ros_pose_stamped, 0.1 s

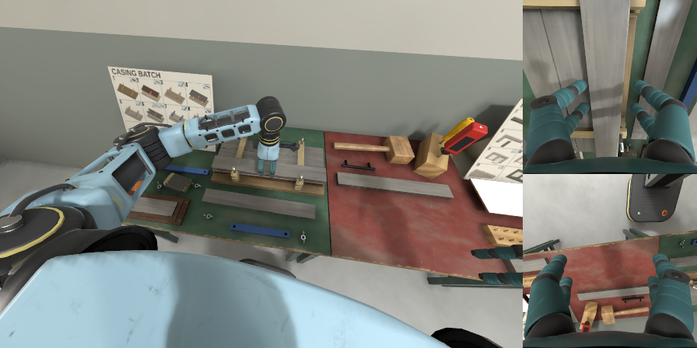R 245 -403 290, 0 0 -100, 0 100 0, 112, tips 19 -66 131, 19 66 131, -19 66 131, -19 -66 131. L 466 92 107, 1 -1 -100, -99 -13 -1, 61, tips 19 39 131, 19 -39 131, -19 -39 131, -19 38 131. Base. Head 16 58. Camera 119 17 618, 51 15 -85, 27 -96 0
right_pose: {position: {x: 0.2451, y: -0.4029, z: 0.2904}, orientation: {x: 0.000, y: -1.000, z: -0.002, w: 0.000}}
right_gripper: {position: 0.1117}
right_thumb: {thumb_x: 0.0186, thumb_y: -0.0659, thumb_z: 0.1311}
right_index: {index_x: 0.0186, index_y: 0.0657, index_z: 0.1312}
right_middle: {middle_x: -0.0186, middle_y: 0.0657, middle_z: 0.1312}
right_ring: {ring_x: -0.0186, ring_y: -0.0657, ring_z: 0.1312}
left_pose: {position: {x: 0.4663, y: 0.0922, z: 0.1070}, orientation: {x: -0.752, y: 0.659, z: -0.005, w: 0.001}}
left_gripper: {position: 0.0613}
left_thumb: {thumb_x: 0.0189, thumb_y: 0.0386, thumb_z: 0.1312}
left_index: {index_x: 0.0186, index_y: -0.0389, index_z: 0.1310}
left_middle: {middle_x: -0.0186, middle_y: -0.0389, middle_z: 0.1311}
left_ring: {ring_x: -0.0186, ring_y: 0.0384, ring_z: 0.1309}
base: {forward: 0.0000, left: 0.0000, turn_left: 0.000}
head: {pan: 0.278, tilt: 1.013}

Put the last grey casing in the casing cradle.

right_pose: {position: {x: 0.2446, y: -0.4026, z: 0.2907}, orientation: {x: 0.000, y: -1.000, z: -0.001, w: 0.000}}
left_pose: {position: {x: 0.4246, y: 0.0947, z: 0.1216}, orientation: {x: -0.752, y: 0.659, z: -0.005, w: 0.001}}
left_gripper: {position: 0.0627}
left_thumb: {thumb_x: 0.0189, thumb_y: 0.0391, thumb_z: 0.1312}
left_index: {index_x: 0.0186, index_y: -0.0399, index_z: 0.1310}
left_middle: {middle_x: -0.0186, middle_y: -0.0399, middle_z: 0.1311}
left_ring: {ring_x: -0.0186, ring_y: 0.0394, ring_z: 0.1309}
base: {forward: 0.0001, left: 0.0002, turn_left: 0.000}
